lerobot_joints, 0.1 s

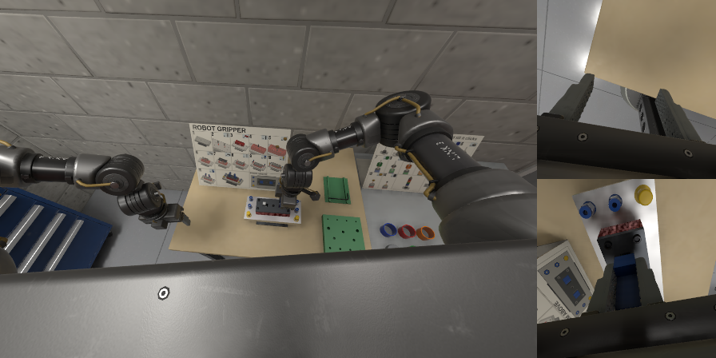R joints 77 15 -113 109 -62 -22 99, 396 -80 135, 2 12 -99, -99 15 0, 24. L joints 81 49 -122 127 -60 -27 -18, 336 317 151, 0 0 -100, 0 -100 0, 76. Torso joints 916. Base. Camera 118 -4 796, 51 -3 -86, -6 -100 0
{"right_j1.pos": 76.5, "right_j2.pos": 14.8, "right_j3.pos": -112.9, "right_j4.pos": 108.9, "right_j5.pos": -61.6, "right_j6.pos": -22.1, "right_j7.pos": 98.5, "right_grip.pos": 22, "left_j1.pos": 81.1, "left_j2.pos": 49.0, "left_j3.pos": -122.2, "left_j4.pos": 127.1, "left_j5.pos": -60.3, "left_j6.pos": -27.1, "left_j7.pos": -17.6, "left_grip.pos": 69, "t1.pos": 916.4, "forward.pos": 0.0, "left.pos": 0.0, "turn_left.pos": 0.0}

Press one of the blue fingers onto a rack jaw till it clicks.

{"right_j1.pos": 75.8, "right_j2.pos": 14.8, "right_j3.pos": -113.1, "right_j4.pos": 107.9, "right_j5.pos": -61.0, "right_j6.pos": -22.4, "right_j7.pos": 97.6, "right_grip.pos": 0, "left_j1.pos": 81.1, "left_j2.pos": 48.9, "left_j3.pos": -122.2, "left_j4.pos": 127.0, "left_j5.pos": -60.3, "left_j6.pos": -27.1, "left_j7.pos": -17.6, "left_grip.pos": 69, "t1.pos": 916.4, "forward.pos": -0.1, "left.pos": 0.0, "turn_left.pos": 0.0}
